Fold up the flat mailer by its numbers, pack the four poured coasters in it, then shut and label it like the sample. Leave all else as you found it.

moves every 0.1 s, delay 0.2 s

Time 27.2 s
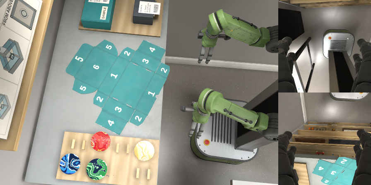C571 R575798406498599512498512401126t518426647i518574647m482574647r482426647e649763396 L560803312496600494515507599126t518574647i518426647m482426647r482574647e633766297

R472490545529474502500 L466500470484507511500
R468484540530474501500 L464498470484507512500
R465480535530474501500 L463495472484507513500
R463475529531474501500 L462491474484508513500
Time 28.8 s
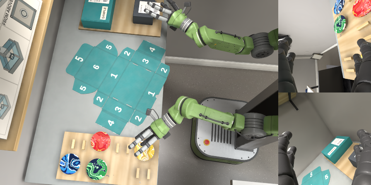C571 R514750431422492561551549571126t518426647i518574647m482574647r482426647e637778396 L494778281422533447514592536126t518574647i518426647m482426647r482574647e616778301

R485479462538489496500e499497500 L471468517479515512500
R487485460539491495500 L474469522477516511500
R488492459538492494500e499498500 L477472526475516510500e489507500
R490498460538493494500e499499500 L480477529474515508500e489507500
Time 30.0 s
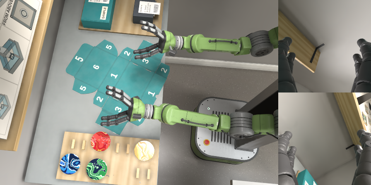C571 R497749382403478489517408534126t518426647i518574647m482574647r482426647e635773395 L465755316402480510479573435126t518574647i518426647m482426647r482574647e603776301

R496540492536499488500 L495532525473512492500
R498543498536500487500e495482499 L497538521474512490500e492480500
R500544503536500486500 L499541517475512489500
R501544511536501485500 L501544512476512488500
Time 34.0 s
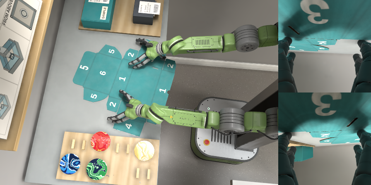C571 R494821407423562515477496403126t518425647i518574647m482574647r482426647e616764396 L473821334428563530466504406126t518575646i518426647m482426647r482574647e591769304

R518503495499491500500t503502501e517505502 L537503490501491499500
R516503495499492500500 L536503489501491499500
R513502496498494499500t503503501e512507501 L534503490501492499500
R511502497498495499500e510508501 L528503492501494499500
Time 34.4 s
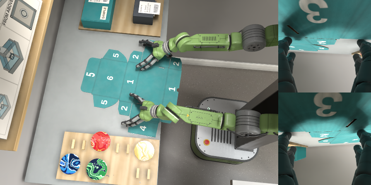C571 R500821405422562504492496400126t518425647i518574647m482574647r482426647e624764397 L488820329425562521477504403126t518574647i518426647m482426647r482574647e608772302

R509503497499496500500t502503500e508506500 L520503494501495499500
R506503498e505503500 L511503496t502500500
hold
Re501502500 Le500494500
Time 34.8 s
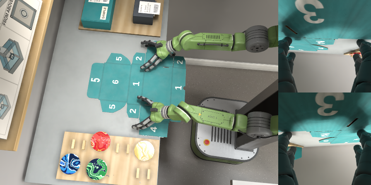C571 R504821404422562499499496400126t519426646i518574647m482574647r482426647e628767397 L497820326423562514485504401126t518573647i518426647m482426647r482574647e620773300

Lt502501500
hold
R501501499t501505501i500497500m500497500r500503500 L503502500
R498497500498500499500t500510501i500492500m500492500r500508500 L503494504t502502499
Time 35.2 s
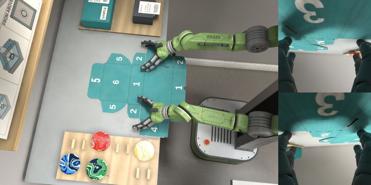C571 R504821404422562499499496400126t519426646i518574647m482574647r482426647e629767397 L498820326423562514485504401126t518573647i518426647m482426647r482574647e620771300

R495491502497500499500t500513501i500488500m500488500r500512500 L506486511501500498500
R492487505494500498500t500511500i500489499m500489499r500511499 L518485522500499496500t500500499
R490486506492499497500t500507500i500489500m500489500r500511500 L533492531498498494500t499500500
R490489507490498496500t500505500i500489500m500489500r500511500 L540496535497498493500t498500500
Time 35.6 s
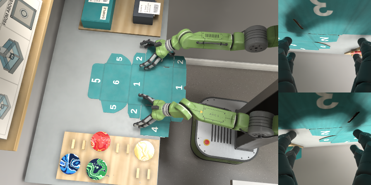C571 R502819404422563497499494400111t519437647i518564647m482564647r482436647e627767398 L500817329425564514485505401126t520575646i518426647m482426647r482574647e621770301

R490491507489498495500t500505500i500488500m500488500r500512500 L541496536497498493500e510500499
R490492507489498495500t500506500i500489500m500489500r500511500e477492510 L541496536497498493500e506503500
R490492507489498495500t500507500i500489500m500489500r500511500e477489511 L540498534498498493500e503503502
R490492507489498495500t500508500i500488500m500488500r500512500 L536503526498498493500e502501501
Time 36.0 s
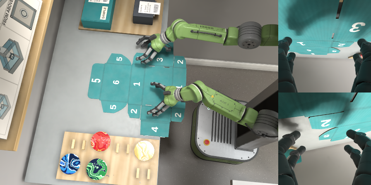C571 R498815407427567485500479402090t519444647i518550647m482550647r482450647e620764401 L517815344431572509489501401126t518575646i518426647m482426647r482574647e626768300

R491494507489497495500t500508500i500488500m500488500r500512500 L531510516498499493500
R491493506489497495500t500509500i500495500m500495500r500505500 L520513508
R490494506489498495500t500509500i500495500m500495500r500505500 L511514502500500498500
R490495506490498496500t500509500 L505514499
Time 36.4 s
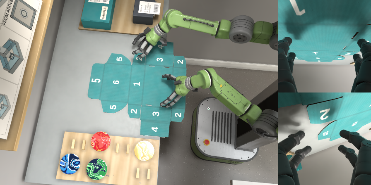C571 R493812410433568471501462407067t519454647i518537647m482537647r482463647e610760406 L531818354437578505492499400126t518575646i518426647m482426647r482574647e628769300

R489496505489498496500t500502499i500495499m500495499r500505499e477498514 L502512499e500501500
R488499503489498496500t500511498i500481496m500481496r500519496 L501508499500500499500
R487500503489498497500t500504500i500499500m500499500r500501500
R486502501488499498500t500509499i500492499m500492499r500508499 L500500500t501499500
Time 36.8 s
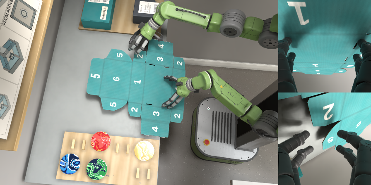C571 R488810411439567458501447415054t519462647i518532646m482532646r482468646e600757412 L533823354438578505492500400126t518575646i518426646m482426647r482574647e629770300

R486506499488499498500t500499501i500509502m500509502r500491502
R486508497489499499500
R487509497491500500500
R489507497493500500500 Lt500498501
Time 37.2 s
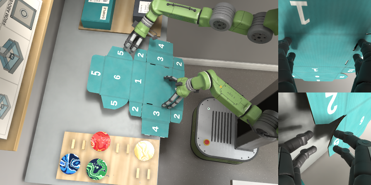C571 R482812411442560445501433426043t519469646i518528646m482528646r482472646e589754418 L533823354439579505492500400126t518575646i518426646m482426647r482574647e629770300

R493505498495500500500
R497502499497500500500 Li500501500
hold
Lt500498501
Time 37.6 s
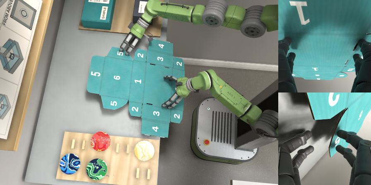C571 R477815410443554439501425433050t519467647i518533647m482533647r482467647e580752422 L533823354439579505492500400126t518575646i518426646m482426647r482574647e629770300

Li500501501
hold
Lt501497501i500502501
R501499498
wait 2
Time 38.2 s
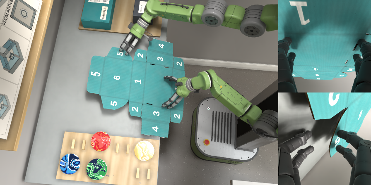C571 R477815410443554438501425434050t519467647i518533647m482533647r482467647e580752422 L533823354439579505492500400126t518575646i518426647m482426647r482574647e629770300

Lt500497502
hold
Li500502501
R501500494
R499502486500501499500e502508492
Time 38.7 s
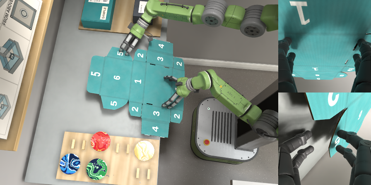C571 R477815410443554438501425434050t519467647i518533647m482533647r482467647e580752422 L533823354439579505492499400126t518574647i518426646m482426647r482574647e629770300

R498502479500501498500e504514488 Le500501500
R498501476e504516486 Lt500497501e499499500
R498500476e504512487 Lt500496500
R499500477e502506489 Li500502501
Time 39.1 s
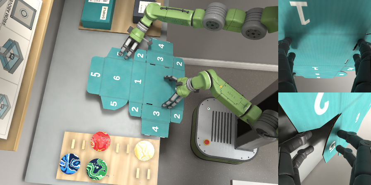C571 R476816404443555439499425434050t519467647i518533647m482533647r482467647e581755419 L533823354439579505492500400126t518574647i518426647m482426647r482574647e629770300

R499500484e501502492 L498497504500500501500
R500499493500500500500e500501497 L495490512500500502500
Re500501500 L486486516501500505500t501498501e494499506
L472487515501500508500t500501500i500501500
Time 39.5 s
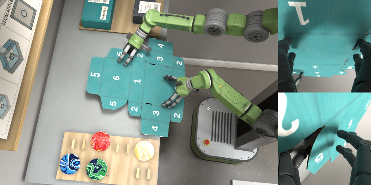C571 R476816396443555439499425434050t519467647i518533647m482533647r482467647e582759414 L532822356438579505492500400126t518573646i518425647m482426647r482574647e628769300

L470495510500500508500i500499499
L479506504500500506500t500503499
L489513500
L497516498t500501500
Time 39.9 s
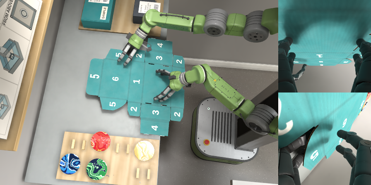C571 R475816396443555439498425434050t519467647i518533647m482533647r482467647e583759414 L521819361431572505492499400126t519572647i518427647m482426647r482574647e622770306

R503493498501499503500 L501517498
R506484499501498509500 L501516497500500500500i500502501
R510478499501497514500r500501499
R514475498502497517500t500503499 Lt503496502
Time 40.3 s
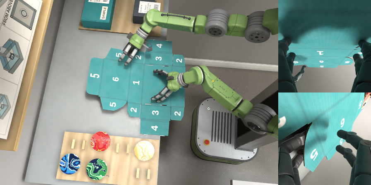C571 R477814395442553439502426433052t519465647i518533647m482533647r482466647e583760414 L519821362429570506492501400126t517577645i518425646m482426647r482574647e621771307

R517475497502497518500t499504499
R520476497502497517500t499503499i500498499m500498499r500501500 Lt503495502i500501501
R522479497503496517500t500506499i500492499m500492499r500507500 Lt504494502
R525483497503496517500t500511498i500486497m500486497r500513498
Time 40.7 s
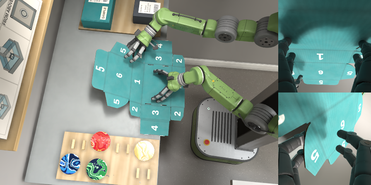C571 R484803395433539437523431432053t518464647i518533647m482533647r482467646e596768411 L519821362429570507492501400126t516577646i518425646m482426647r482574647e621771307

R526486497502497517500t500515497i500483496m500483496r500517496 Lt505494502i500502501
R527489496502497517500t500503500i500507501m500507501r500494501 Lt505493503
R528492496503496516500
R530497496503497516500 Lt505492503i500503502
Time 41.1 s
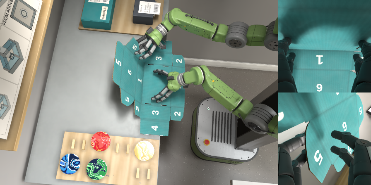C571 R495795394427523435543443431033t518470646i518519644m482519644r482481644e610776408 L519821362429570506492501400126t517576646i518425646m482426647r482574647e621771307

R530500496503497516500t500500501 L501516497499500499500
R530504496503497516500 Lt505492503i500504502
R530506497503497516500 Lt504492503
R529510497504498516500 Lt504491503
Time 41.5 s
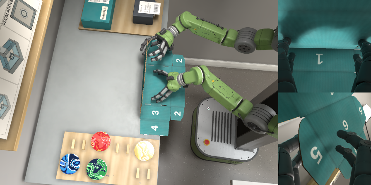C571 R508793393427509433559459430052t518465647i518533647m482533647r482468647e623782405 L519821362429570506491500400126t518576646i518424647m482426647r482574647e620771307

R526512497504498515500t500503499 Li500505502
R524513497503498514500
R517510498502499510500t500504499 Lt504490503
Li500506502
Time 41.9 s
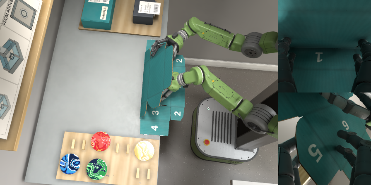C571 R521797391428495430569479430052t518465647i518533647m482533647r482467647e633787401 L519821362429570506491500400126t518576646i518424646m482426647r482574647e620771307

hold
Rt501505499
Lt504489503i500507502
R493499500499500496500
R482494501497501490500t500505499m500499500 Li500508502
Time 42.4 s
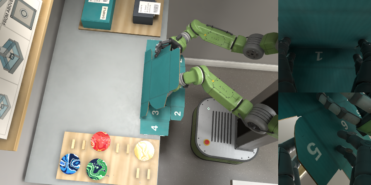C571 R525798391429491430570485431052t518465647i518533647m482533647r482467647e635788400 L519821362429570506491500400126t518576646i518424646m482426647r482574647e620771307

R471490502496503483500 Lt505488504i500508503
R463489502496505476500 Li500509503
R461490502498506472500t500502500 Lt505487504
R463494502500509470500m500497500e476478505 Le501505499
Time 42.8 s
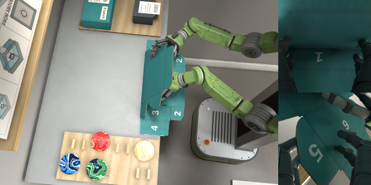C571 R518796392428498431567474430049t519469646i518533647m482534647r482467647e632787402 L519821362429570506492500400126t518576646i518424645m482426647r482574647e620772307

R466497503502510470500e474475505 Lt504487504i500510504e501506499
R468500505504509470500t500500501 Lt504486504
R469504508505506470500 Li500511504
R471506513506504470500m500496499
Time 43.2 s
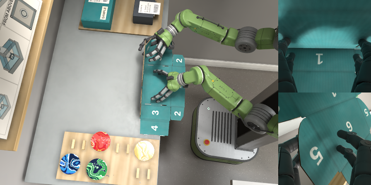C571 R503793393426528439544451425048t519469646i518533647m482534647r482467647e621778405 L519821362429570506491499400126t519576646i518424645m482426647r482574647e620772307

R476507519507503470500 Li500512505
R483508526509502471500t500500499 Lt504486504
R497508526511503473500 Li500513505
R516508521512506476500m500501500 Lt504485505
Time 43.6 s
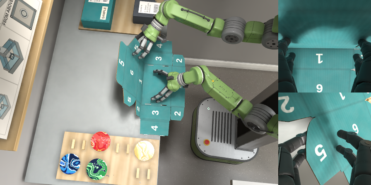C571 R492797398443562446517445418049t519468647i518533647m482532646r482467647e600764409 L519821362429570506491499400126t519575646i518424645m482426647r482574647e620772307

R534508512512509480500t500499500 Li500513505
R545507502510511485500m500502501 Li500514505
R550507494508514489500 Lt503484505
R551508488506517490500
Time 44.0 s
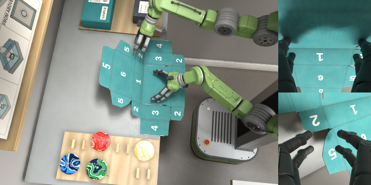C571 R499801408466586462491457410049t519468646i518533647m482531646r482467647e593754410 L519821362429570506491500400126t519575646i518424646m482426647r482574647e621772307

R548509485503521490500e542513482 L502513497500500497500i500515505
R546511481501525491500e541519484 L501506496500500494500t504483505
R543512479499527492500e541520486 L498499493499500490500t504484504
R541510478497528494500e540518488 L495493490499500485500
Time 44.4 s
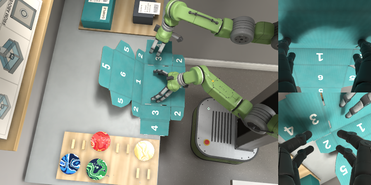C571 R521804404472594478462469413050t519467646i518533647m482533647r482467647e612760403 L519821362430571506491500400126t518575647i518424646m482426647r482574647e620772307

R538509479496529497500e541514490 L493492486499500481500t502492502i500508502
R536509480495529500500e543510492 L491495482499500479500t499504499i500494498
R533509480495529502500e545508495 L491498479499500478500t497512497i500489496
R530509482495528505500e543510498 L490500478498500477500t497512496i500489496
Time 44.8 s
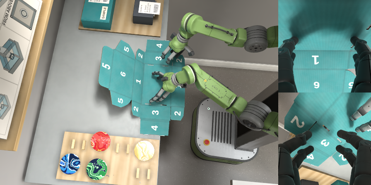C571 R538809396473596488427471438050t519467646i518533647m482533647r482467647e630768397 L517819357446584504491499400105t522560651i518438651m482426647r482574647e614767310

R526509483494527507500e544510501 L490502479498500478500t498508497i500493497
R524511484494527509500 L490504482498500480500
R521514485496524511500 L492507486498500483500
R518519486497519514500 L496511492499500488500
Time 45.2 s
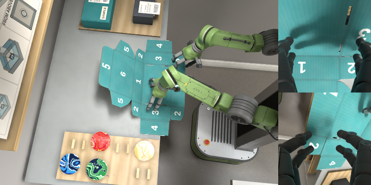C571 R551813389462592494411462476050t519467646i518533647m482533647r482467647e649772396 L513820348477597502491500400126t519572647i518428647m482426647r482574647e597759314

R513520489498513515500 L499514497499500492500
R508517493499507513500 L501515499499500495500
R504512496500503508500e510502507 L501515499500500497500e492507502
R501506499500501503500e503499503 L502514499500500498500t499499501e497509500
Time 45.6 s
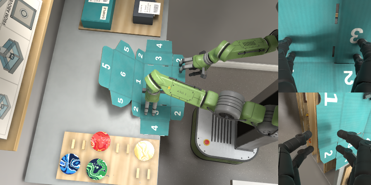C571 R557820383445583504417445504050t519467646i518533647m482533647r482467647e666773403 L511824344497600500491500400126t519574646i518426646m482426647r482574647e585754316

Li500500501
hold
Lr500498501
hold
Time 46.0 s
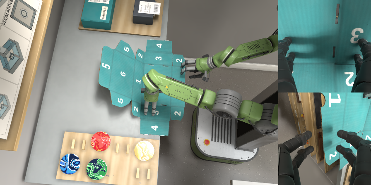C571 R559823383439579505421439507050t519467646i518533647m482533647r482467647e669773405 L511824345499600499491499400126t519575646i518426646m482426646r482575646e582754317

Lt499498501
R497501500 Lr500498501
R496502500
L502515499
hold
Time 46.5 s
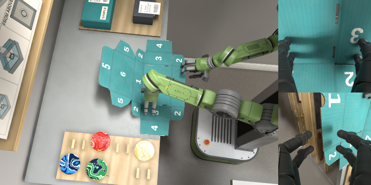C571 R559823383439579505421439507050t519467646i518533647m482533647r482467647e669774405 L511824345500600500491499400126t519575646i518426647m482426646r482575646e582754317

Lr500497501
Lt498497501m500501501
R492500502
R482500505e489510491 Li500501500e503506499
R476501507500499500500
